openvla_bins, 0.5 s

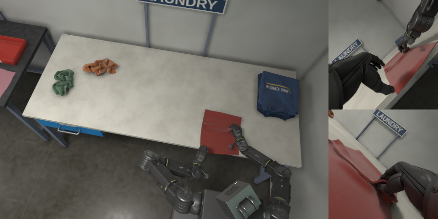R 475 135 1786, -11 -14 98, -12 -98 -15, 2, tips 13 32 105, 18 46 106, 3 46 105, -10 44 102, -24 45 92. L 262 285 1634, 23 -9 97, -37 91 17, 60, tips 12 -3 105, 18 -75 105, 3 -76 105, -11 -76 102, -23 -77 91. Base. Camera 2467, 2 -45 -89

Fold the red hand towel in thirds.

128 130 121 128 128 128 51 127 121 128 128 135 128 128 134 128 128 134 127 129 135 128 128 128 128 128 128 128 191 128 128 128 128 128 128 128 128 128 128 128 128 128 128 128 128 128 128
